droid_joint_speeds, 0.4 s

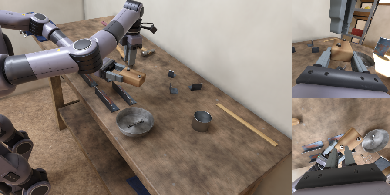R joints 103 29 -89 61 -83 102 39, 559 -245 192, -1 1 -100, -11 -99 -1, 24. L joints 77 -6 -104 64 -60 -20 -36, 538 -239 122, 49 -87 -1, -87 -49 -1, 61. Torso joints 381. Camera 55 -984 715, 50 60 -62, 81 -58 9

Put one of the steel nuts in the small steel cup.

[-0.02, 0.00, 0.00, 0.01, -0.01, -0.02, 0.00, 0.75, 0.00, 0.00, 0.00, 0.00, 0.00, 0.00, 0.00, 0.46, 0.000]
